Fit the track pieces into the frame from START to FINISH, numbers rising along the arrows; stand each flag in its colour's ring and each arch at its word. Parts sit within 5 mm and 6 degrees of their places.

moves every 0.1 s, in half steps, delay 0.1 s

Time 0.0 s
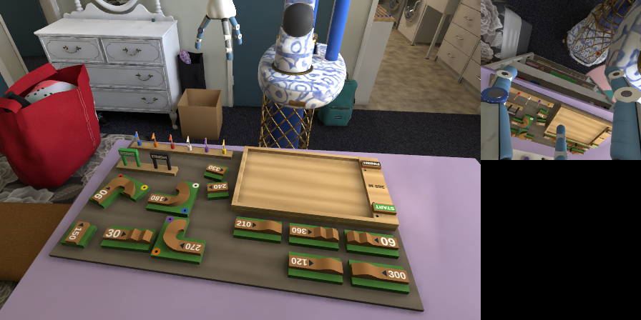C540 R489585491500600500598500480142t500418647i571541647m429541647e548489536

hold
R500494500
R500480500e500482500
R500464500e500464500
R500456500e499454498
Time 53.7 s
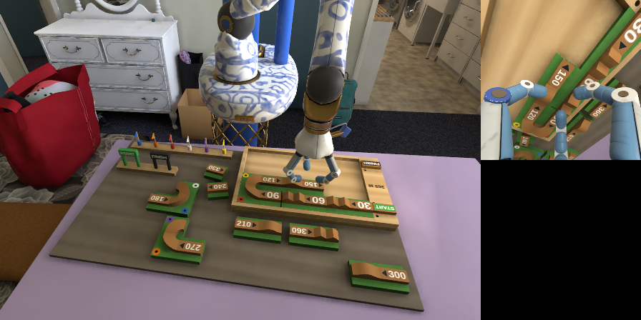C540 R545631388501600498494498400042t500469633i524514632m476514632e549508444

R377500491501456502500t500502500i501501501m499501501e430484458
R372500493501454502500t500501500e423486458
R370500494501452502500e417488459
R369500492501452502500e416494462
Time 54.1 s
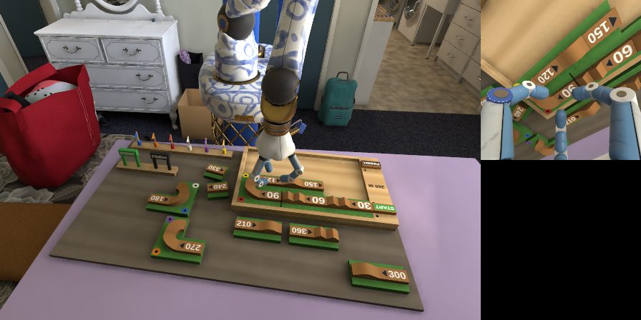C540 R521631386501600499525499403039t500472633i523514632m477514632e535504435

R371500491501454502500e417498466
R372500493501454502500e416502468
R372506493501454502500e414508469
R376516494501454502500e414518469
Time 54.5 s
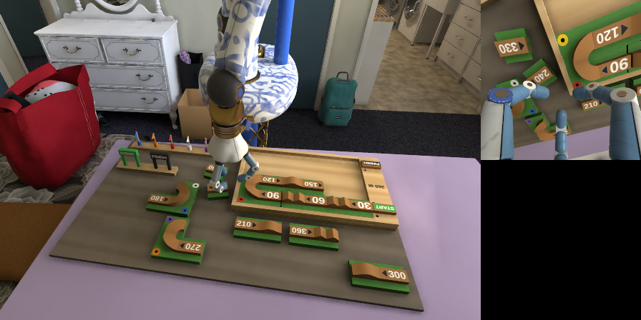C540 R494631384501600500556499417040t500472633i524514633m476514633e517503427

R391532493501460502500e422528466
R410542495501466502500e431534468
R438538497499476503500e450530474
R464526499498486501500
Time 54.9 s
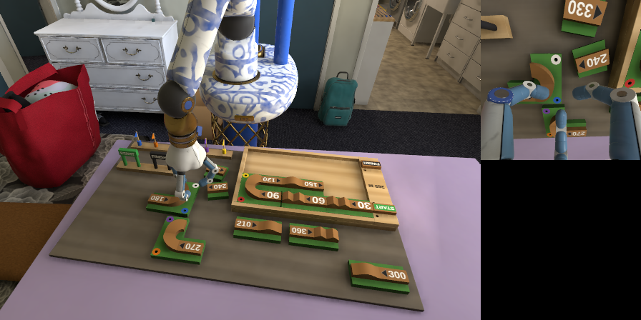C540 R471637382501600501578500437040t500472633i524514633m476514633e500509420

R483512499
hold
hold
hold
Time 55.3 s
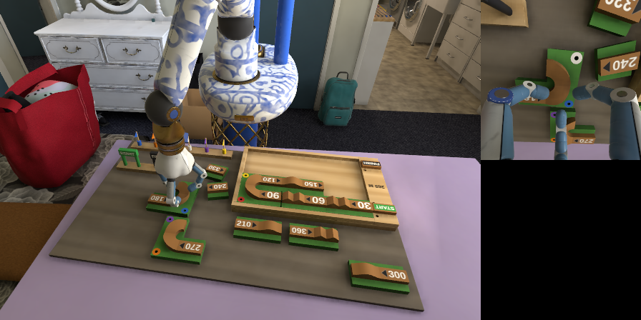C540 R466641382501600500581500442040t500472633i524514633m476514633e495511418

hold
R503508501
R503516501
R502522499
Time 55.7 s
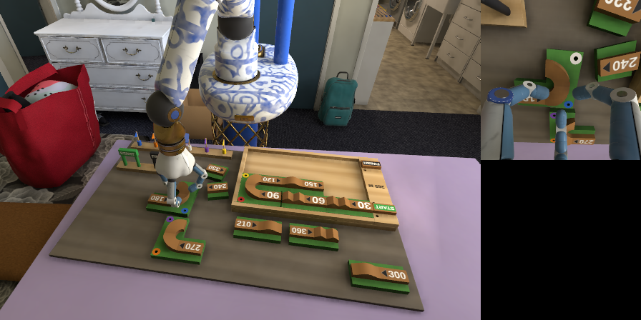C540 R466642382501600500581500442040t500472633i524514633m476514633e495512418

R500522500
R501518502
R500514500t500503500i498498500m502498500
R500508500t500509500i493496500m507495500
